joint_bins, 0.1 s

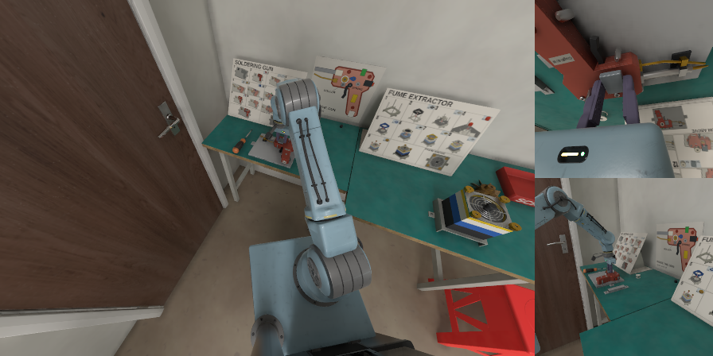R joints -7 55 -12 75 -4 60 9, 683 12 56, -1 0 -100, 53 85 0, 27. Torso joints 511. Head -9 55. Camera 11 174 688, 57 -9 -82, -15 -99 0

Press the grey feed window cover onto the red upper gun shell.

128 128 128 128 128 128 128 0 128 128 128
